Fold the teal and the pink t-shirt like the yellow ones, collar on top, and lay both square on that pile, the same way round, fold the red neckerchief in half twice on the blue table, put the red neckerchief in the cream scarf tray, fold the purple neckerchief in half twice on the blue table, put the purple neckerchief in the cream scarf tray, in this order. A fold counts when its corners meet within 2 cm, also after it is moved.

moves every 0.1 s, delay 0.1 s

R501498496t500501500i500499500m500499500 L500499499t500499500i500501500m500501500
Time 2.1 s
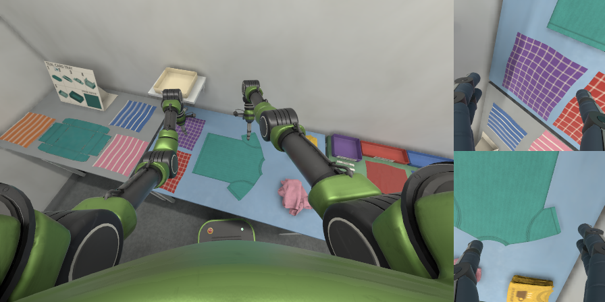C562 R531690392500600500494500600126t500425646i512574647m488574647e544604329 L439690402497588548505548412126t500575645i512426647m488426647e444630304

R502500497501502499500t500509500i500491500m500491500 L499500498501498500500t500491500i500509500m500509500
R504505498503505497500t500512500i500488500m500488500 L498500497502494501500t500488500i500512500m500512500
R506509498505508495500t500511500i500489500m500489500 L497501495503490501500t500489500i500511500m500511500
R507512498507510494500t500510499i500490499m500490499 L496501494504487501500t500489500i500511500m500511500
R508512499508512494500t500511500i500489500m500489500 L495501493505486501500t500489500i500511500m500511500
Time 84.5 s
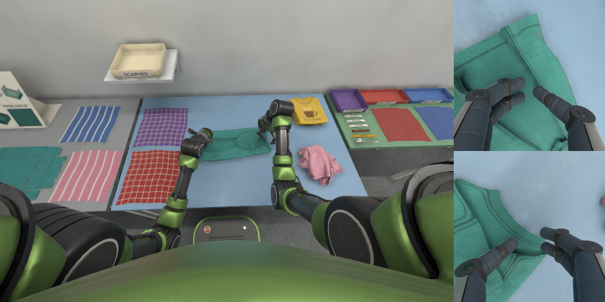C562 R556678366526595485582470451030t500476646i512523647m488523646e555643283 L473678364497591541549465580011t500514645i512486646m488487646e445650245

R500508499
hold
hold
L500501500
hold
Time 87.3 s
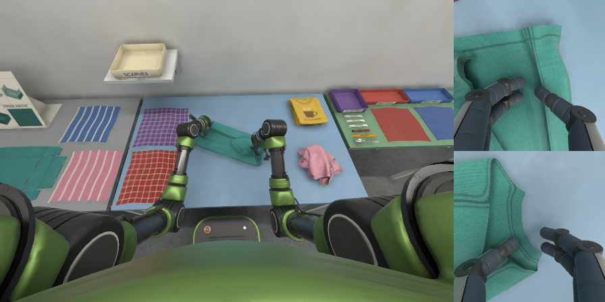C562 R546681345524596484578471445030t500476645i512523647m488523646e553649262 L471681386505591541564466569013t500516646i512486647m488485647e447647266

hold
Lm500495502
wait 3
Lm500495501
R500502498t500496501
R498502495 L500502502500501500500
R495502493 L501502504
R492502490499501500500 L502502507500502500500
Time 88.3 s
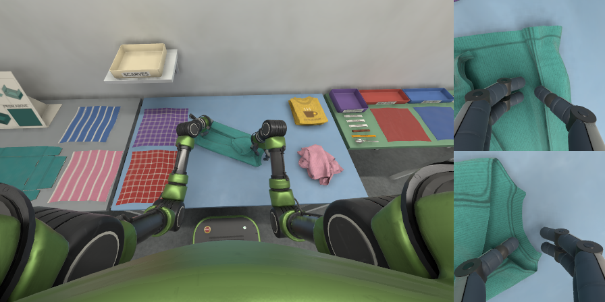C562 R546681344524596484578471445030t500476645i512523647m488523646e553649262 L471681387505591541564466569013t500516646i512486647m488485646e447647267

R491502488 L503502510500503500500m500496502
R489502486 L504502512500504500500
R487502485500501500500 L504502513501504500500
R484502484500502500500 L505502514501504500500
R483502483 L506502515501505500500
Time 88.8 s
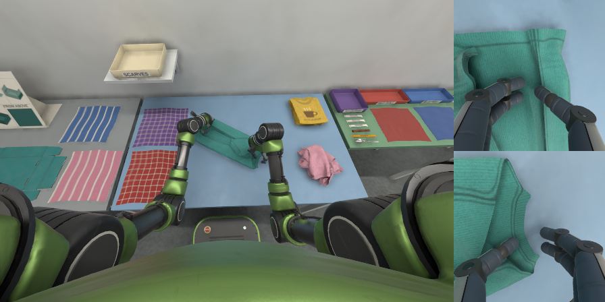C562 R542681340524596484578471444030t500476645i512523647m488523646e553649259 L473681391507591540567466566013t500516646i512486647m488486646e447646271

R480502482499502500500 L508502516500505500500
R479502481 L509502516500506500500
R477502481499502500500 L510502516500506500500
R476502481 L511502516500506500500
R474502482499502500500 L513502516500506500500
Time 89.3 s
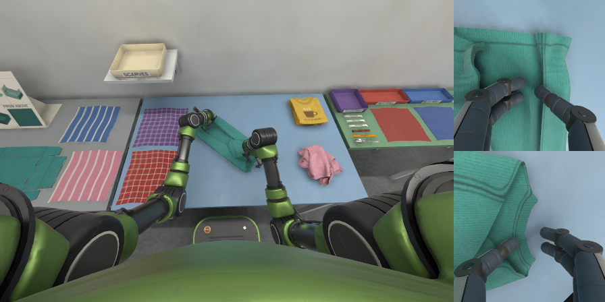C562 R534681334523596483576471442030t500476645i512523647m488523646e553650254 L476681397510591540571466561013t500516646i512486647m488486647e448643278

R472502483499502500500t500495501 L514502515500507500500
R471502484 L515502514500507500500
R471502485500502499500 L515502513501507500500
R470502485 L516502512501506500500
R470502487500502500500 L517502511501506500500
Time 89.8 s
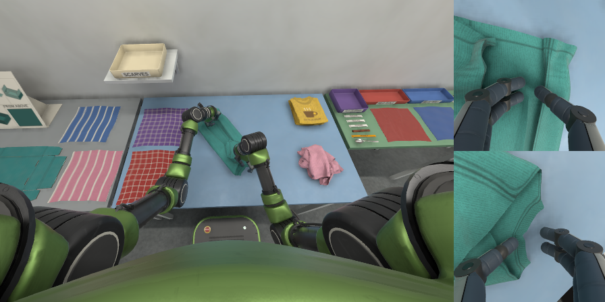C562 R523681328523596482575471440030t500476645i512523647m488523646e553650251 L481681403513591539577466555013t500516646i512486647m488486647e450639286

R470502488499502500500t500495502 L517502509500506500500
R471502490499502500500 L517502508500506500500
R472502491499502500500 L516502506500506500500
R473502492 L516502505500506500500
R475502493499502500500 L515502504500505500500m500496502
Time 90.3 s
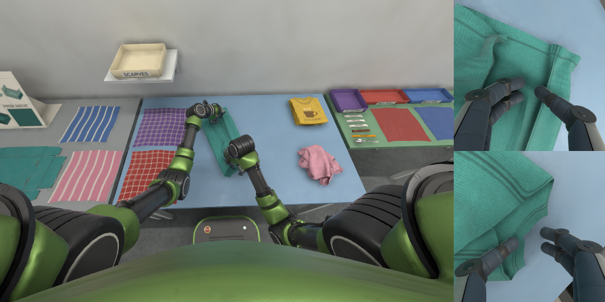C562 R512681324522596482573471438030t500476646i512523647m488523646e552650252 L488681407516591538581466549013t500516646i512486647m488485647e451636291

R476502494 L514502503500505500500
R478502496 L513502502500504500500
R480502496500501500500 L512503501500504500500m500497501
R483502497 L511503500
R485502498500501500500 L509503500501503500500
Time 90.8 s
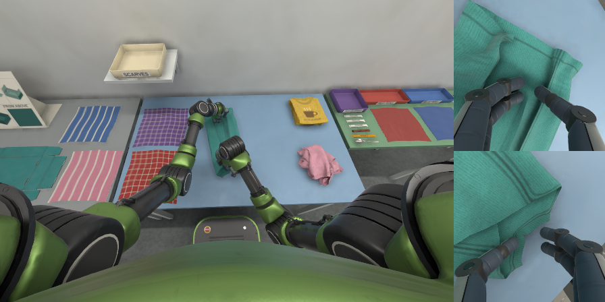C562 R504681323522596481572471437030t500476646i512523647m488523646e550650254 L492681408518591536583466544013t500516646i512486647m488486647e453634295

Rt500494501
L504502499
hold
hold
hold
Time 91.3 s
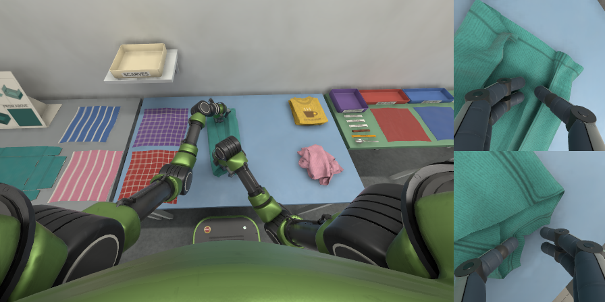C562 R501681323522596481572471436030t500476646i512523647m488523646e549650255 L494681408518591537584466542012t500516646i512486647m488486646e454633295

hold
Lm500496502
hold
R500500498 L500500499
R500496498t500495501 L500497499
R500492499 L500494499
R500488499 L500490499500501499500
R500485499t500501500 L500487499
R501483499499500499500t500504499 L500484499m500501499
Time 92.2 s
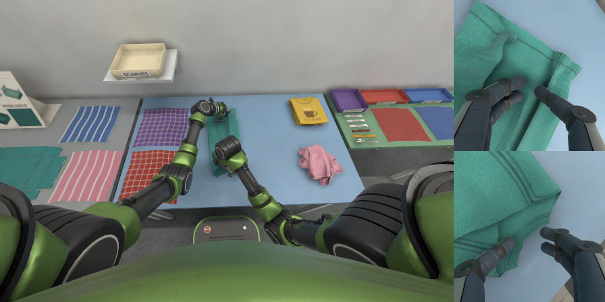C562 R500680322522596481572471437035t500471647i512523647m488523646e549649255 L495680408519591536584466542014t500516646i512486647m488483648e454633295

R501483499 L500483499m500503499
R502482499t500503499 L500484499
R502482500500500500500 L500484499m500502499
R502483500501500501500 L499484499499498501500
R504483505502501502500 L497484498498496501500t500502500i500498500m500499499
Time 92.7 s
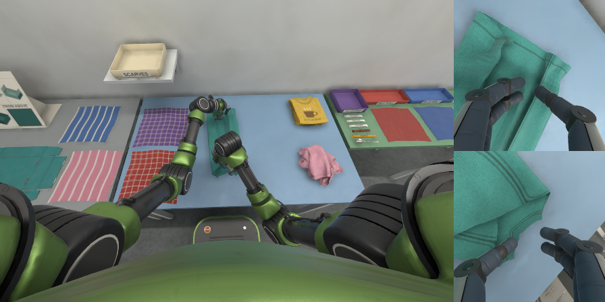C562 R501673322522595480572470437031t500475646i512523647m488523646e547649257 L495674408520591537584465541013t500516646i512486647m488485647e454633295

R507483512503502503500 L494484498497494502500
R510482522504503504500 L488484497496491503500t500503500i500497500m500497500
R513482533505504506500 L483484496494489503500
R516482544506505507500 L477484495493486504500t500503500i500496500m500496500
R519483554507506507500 L473484494492484504500i500497500
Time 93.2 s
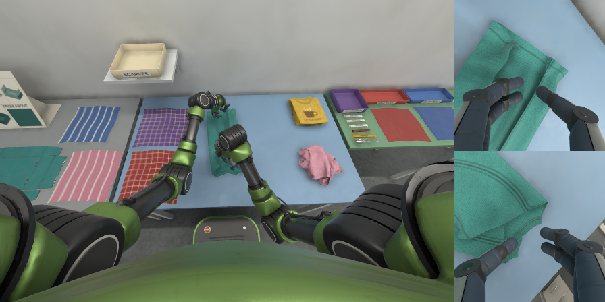C562 R503667328518597483571476434031t500475645i512523647m488523646e546649261 L492668407514593534581469549018t500518646i512483647m488483646e454633295

R521483560508506507500 L471485494491483504500t500503500i500496500m500496500
R521485565508506507500 L470486494491483504500
R520487565509506508500 L472488495491483504500t500504500i500497500m500497500
R517490564509506507500 L475491495492484504500t500503500
R515494560509506506500 L479494497493485503500i500498500m500498500
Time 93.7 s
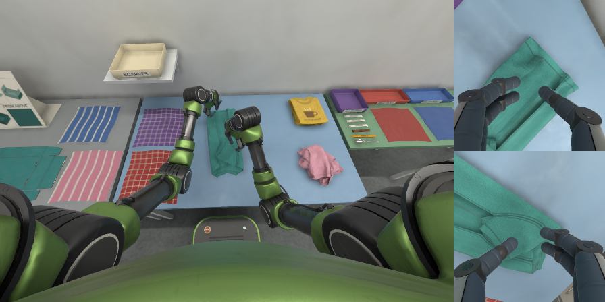C562 R511661351507599492567489427031t500475645i512523647m488523646e545646272 L480663405503597525570480569026t500522646i512479647m488479646e453633296

R512496556508506505500 L483496498494487502500
R509498552508506504500 L486497499496489501500
R507500549507505503500 L488499500497491501500
R506501547507505501500 L490500501498493500500
R506502545507504501500 L491500502499494500500
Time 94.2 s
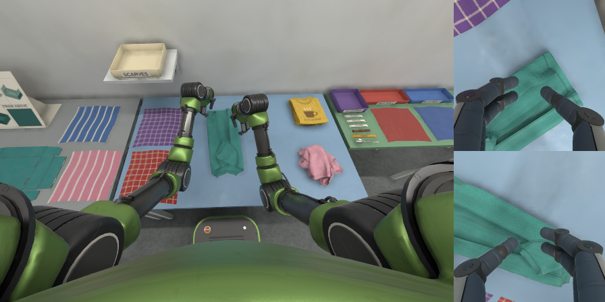C562 R515659373500600501562501421031t500475645i512523647m488523646e545642283 L473662404497598517557487581030t500524646i512477647m488477647e453632297

R505503543506504500500 L492501502499495499500
R504504541506503500500 L492501502500496499500
R503504539506503500500 L493502503500496498500
R502504537505503499500 L494502503
R502505534505503500500 L496502503500497499500
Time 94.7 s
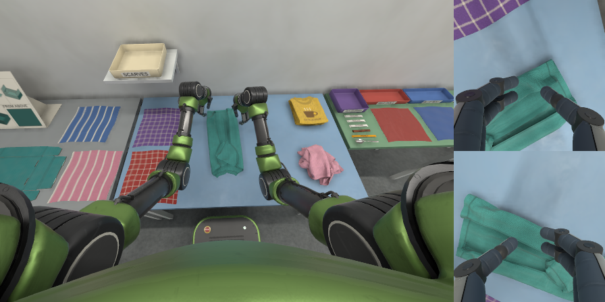C562 R517661391499600509558507419031t500475645i512523647m488523646e545638292 L470662405497599516551488585030t500524646i512477647m488477647e452631298

R501505531504503500500 L497502503500497499500
R501506528504503500500 L498503504500497499500
R501506526504502500500 L499503504500497499500
R500505520503502500500 L499502503
R500503512 L499501501
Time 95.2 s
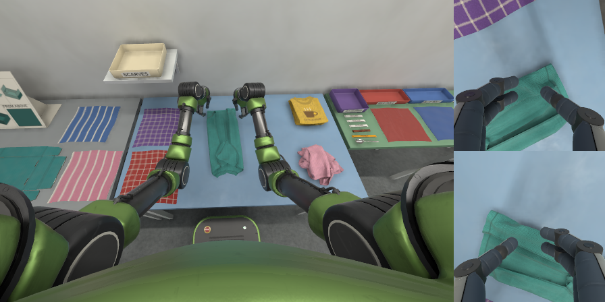C562 R517663403500599514554511417031t500475645i512523647m488523646e544633299 L469664407498599515548487587030t500524646i512477647m488477647e451630299

hold
R500499501501500500500
hold
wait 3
R500498499e499503503 L500498499e500503503
Re499507504 Le501507504
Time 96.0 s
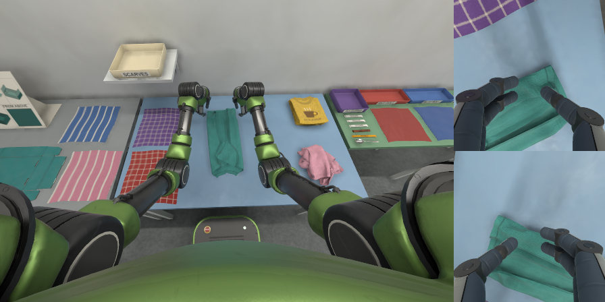C562 R517664407500599516554513417031t500475645i512523647m488523646e544632301 L469664407498599515547487587030t500524646i512477647m488477647e451630299

Re499512506 Le501512505
Re499515507 Le501515506
R500499499e498516507 Le501516507
R500500499e499516507 L500500499e501516506
Re499512506 Le501512505
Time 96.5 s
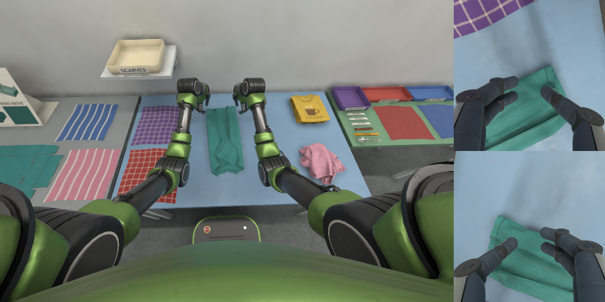C562 R513664410500599516553513416031t500475645i512523647m488523646e538637306 L464664411498599515547487587030t500524646i512477647m488477647e447635304

hold
hold
hold
hold
R500499499 L500499499
Re499503503 Le500503503
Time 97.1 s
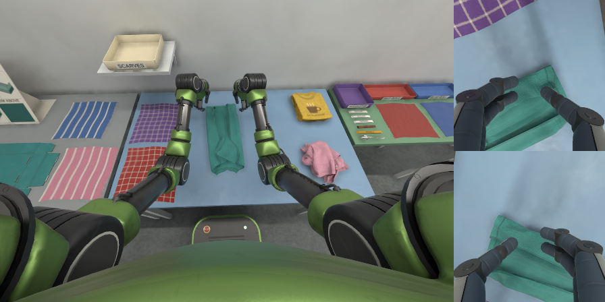C561 R521658409500599516553513416031t500475645i512523647m488523646e546634305 L472658410498599515548487587030t500524646i512477647m488477647e454632305

Re499507505 L500498499e501507504
Re499511506 Le501511506
Re498513507 L500499499e501513507
Re498513507 Le501513506
R500500499
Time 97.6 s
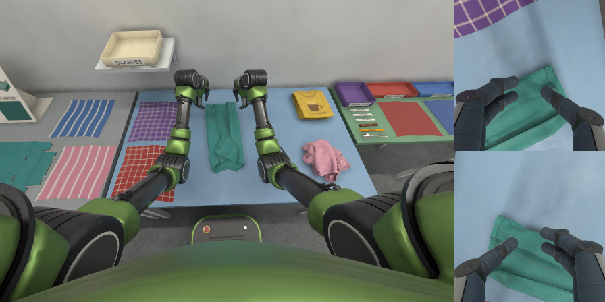C561 R519655409500599516553513416031t500475645i512523647m488523646e543634306 L470655410498599516548487587030t500524646i512477647m488477647e452632305

R500499499
hold
hold
hold
R496502505499501500500i500499500 L503502504499499500500t500499500i500501500
R492504511497502500500t500504499i500496499m500497499 L505504508497498500500m500501500
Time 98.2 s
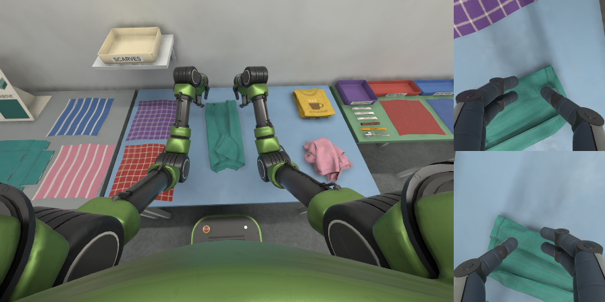C562 R519654406500599516554513417031t500475645i512523647m488523646e544636305 L471655407498599515547487587030t500524646i512477647m488477647e454634303

R488506518495503499500t500501500i500499500m500500501 L508506514495496500500
R486509521494503499500t500505499i500496499m500496499 L509508517494495500500
R485510524493504499500t500500501i500501500m500500501 L511510519493495499500
R484511525493504500500 L511511520492495499500
R484512525492505500500 L511513519492494499500
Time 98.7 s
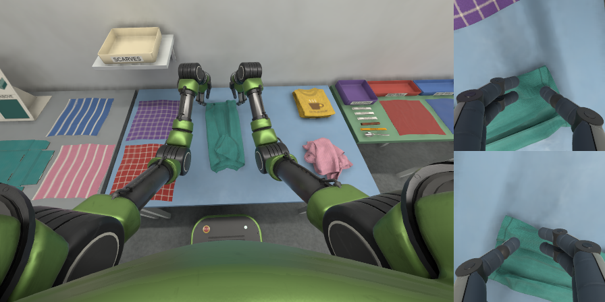C562 R515657413502600509551507414025t500479645i512520646m488521646e541629312 L473657412498600509543493590028t500523646i512478647m488478646e455628309

R485514523492505500500t500499500 L509514518492494500500
R488515518492505499500 L508515514492494500500
R491516513493504499500 L506515511493495500500
R495516508495503499500 L504515506495496500500
R497516503497502500500 L502516502497497500500
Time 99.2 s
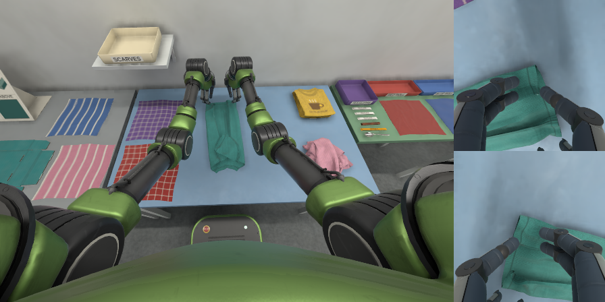C562 R510663421502600498545497411028t500477646i512522646m488522647e537615322 L477663419498600497536503593028t500523646i512478647m488478646e458616318

R499516500 L501516499
R500515499 L500516499
R500515499 L500515499
R501514499 L500515498
R500513498501500500500 L500513499
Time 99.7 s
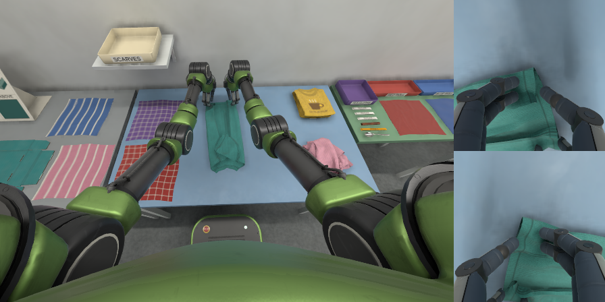C562 R509670422502600495544494410028t500477646i512522646m488522647e536611325 L477670419498600494533506594028t500523646i512478647m488478646e459613320

R501511498 L500511498
hold
R500504498m500500499 L500504498
hold
hold
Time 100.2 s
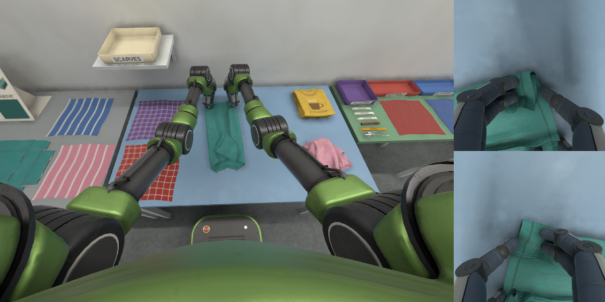C562 R509673423502600496544495410028t500477645i512522646m488522647e536611325 L477673420498600495533505594028t500523646i512478647m488478646e459613321

Rt500499500
R501503498
Rm500500501
Lm500499501
hold
R500503498499500499500t500498501m500499501 L500503498499501500500
R500504498498500499500 L500503498497501501500
R500504498497500498500 L500503498496500502500
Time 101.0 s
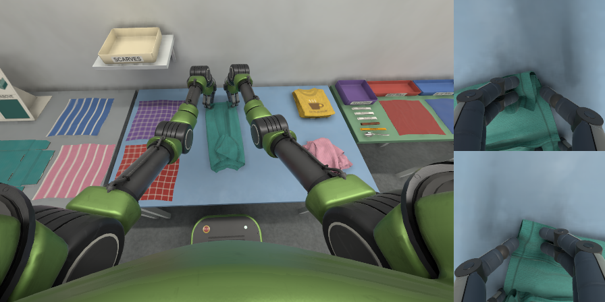C562 R509673423503600495544495410028t500477645i512522646m488522647e536611326 L477673420498600494534506594028t500523646i512478647m488478646e459612321

R500504497496500498500m500499500 L500504498495500502500t500499500
R501504497t500507498i500495499m500494498 L500504496t500493498i500505499m500504499
R501504496t500514495i500489497m500489496 L499504495t500487495i500510497m500509497
R502504495t500519493i500485495m500485495 L499503494t500481493i500515495m500514495
R502502495m500487496 L499502495t500484494i500513496m500513496
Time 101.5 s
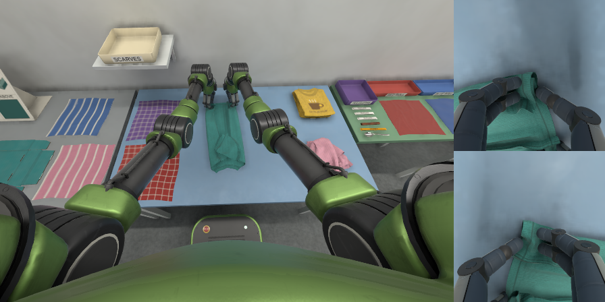C562 R509674423504600492543491410014t500486642i512516645m488516644e535606328 L477674420497599490534511594015t500515643i512483645m488482645e459608324

R502501495t500510497i500491498m500490498 L499501495i500510497m500510497
R502500495m500491499 L499500495t500493498i500508498m500507499
R502501495i500493498m500491498 L498500495t500493498i500508498m500506499
R502501495t500509497i500492498m500491498 L498500495i500508498m500506499
R502501495t500510496m500491497 L498501495t500491496i500509497m500507498
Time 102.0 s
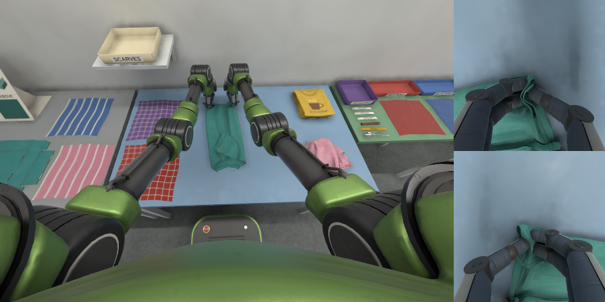C562 R509674421504600492543491410001t500491641i512509644m488510644e536609326 L477674418496599490534511594000t500507641i512490644m488491643e459610322

R502501495 L498501495t500491496
R502502495t500511496i500492497m500490497 L498501495i500509497m500507498
R502502495 L498501495t500490496
R502502495t500511495 L498501495
R502502494t500512495i500491496m500490496 L498501495i500510497
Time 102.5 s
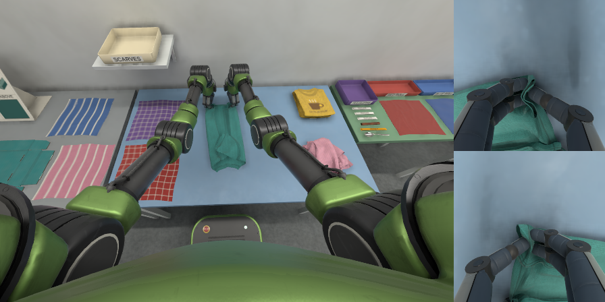C562 R510673420504600492543491410000t500492642i512509644m488509645e536611325 L477674417497599490534511594000t500507641i512490644m488492644e459612321

R502502494 L498501495t500489495i500510496m500507497
R502502495
R502502496 L499502496i500510496
Ri500490496
L499501497
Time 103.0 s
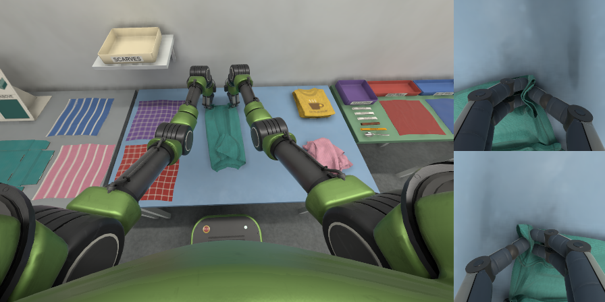C562 R510673420504600492543491410000t500492642i512509644m488509645e537613324 L476674417497599490534511594000t500507642i512491645m488492644e459613320

hold
Rm500489496
hold
R501499496500500500500 L499498496500500500500
R502495494501500500500 L499494495501500500500
R502491493502500501500 L499489493502500499500
R501485492t500513494 L499485492503500499500
R501481491503500501500i500490496 L499481491504500499500m500508497
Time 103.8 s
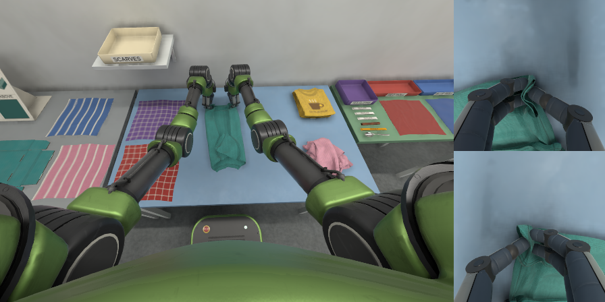C562 R510672418504600493543492410000t500492643i512508644m488509645e537615322 L476672415497599490534510594000t500507642i512491645m488493644e458616318

R501479490503500501500 L500479491504500499500
R501479490503500501500 L500479491504500499500
R501480491503500502500 L500480491504500499500
R500482493m500488495 L500482492503500499500t500489495i500511496
R500486494502500501500 L500485493503500499500
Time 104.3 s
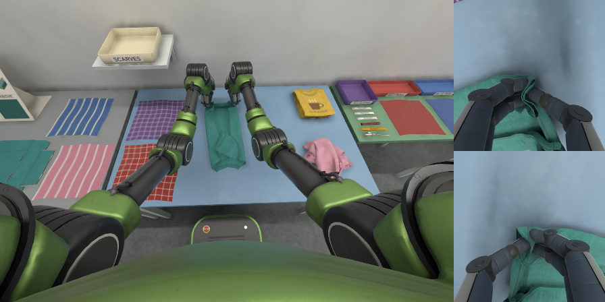C562 R511665416502600497544496410000t500492643i512508644m488509645e538621318 L476665413498600496534505594000t500507642i512491645m488493644e458622314

R500490496
hold
Lt500488495m500508497
L500499499
Li500511495
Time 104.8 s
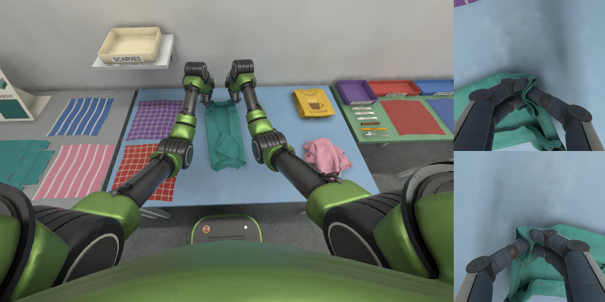C562 R511662414501600498544498410000t500492643i512508644m488509645e538623317 L476662411499600498534502594000t500506642i512491645m488493644e457624312

Lt500488494i500512495m500509496
hold
R500498498 L500498498
R501493496501499500500 L500492495501501500500
R501486492502499500500 L501486492502501500500
R501480489504499501500 L501480488503502500500
R501476486504499501500 L502476486504502500500
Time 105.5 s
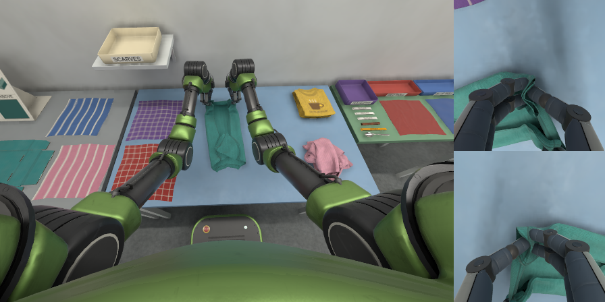C562 R511660413501600499544499410000t500492643i512508644m488509645e538624316 L476659410499600499534501594000t500506643i512491645m488493644e457625311

R502474484505499501500 L502474483505503501500
R502473481505499500500 L502473481505503501500
R502473480505499500500 L502473479505503501500
R502473478505498500500 L502473478505503501500
R502474477505498500500 L502474476505503501500
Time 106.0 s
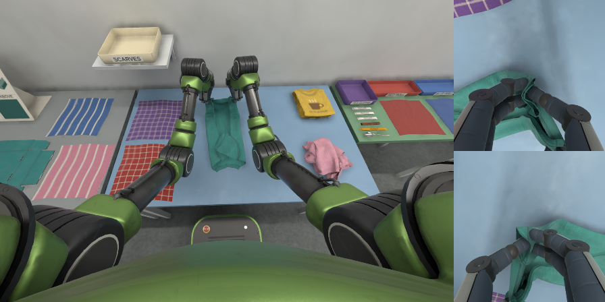C562 R511650407500600506545505411000t500492643i512508644m488509645e539629311 L477650404498600506538495592000t500506643i512491645m488493644e458630307

R502474475505498500500 L502475475505503501500
R503476474505499500500 L502476474505503501500
R503477473505499500500 L503477473505502501500
R503479474505499501500 L503479473505502501500
R503481474505499501500 L503481473505502501500
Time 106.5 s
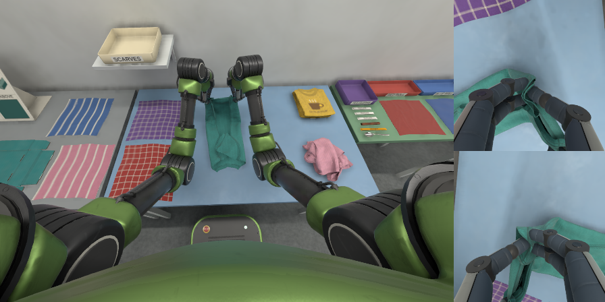C562 R512640398500599513547512413000t500492643i512508644m488509645e540634306 L478640395498599513541489590000t500506643i512491645m488493644e458635301

R503483475504499500500 L503483474504502501500
R502485477504499500500 L502485477503502501500
R502489484 L501490483502501500500
R501494490 L501494490
hold
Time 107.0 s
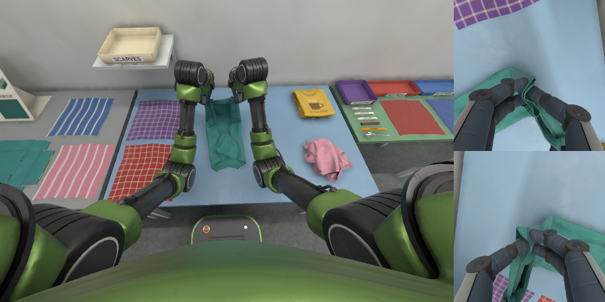C562 R513634390499598519548517414000t500492643i512508644m488509645e540638301 L479634386497598519543485589000t500506643i512491645m488493644e458638297

hold
L500499499
hold
R500499499
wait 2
B499500500
B491499500
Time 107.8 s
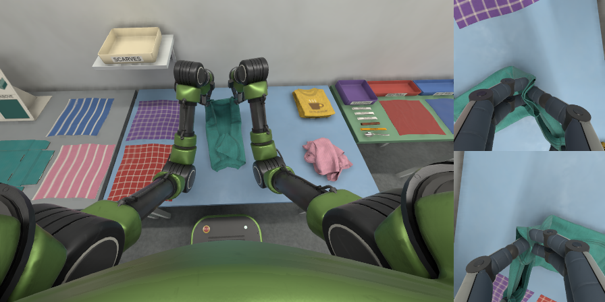C562 R513634390499598519548517414000t500492643i512508644m488509645e540638301 L479634386497598518543485589000t500506643i512491645m488493644e458639296

B476498500
B460497500
B448497500
B444496501
B447496501
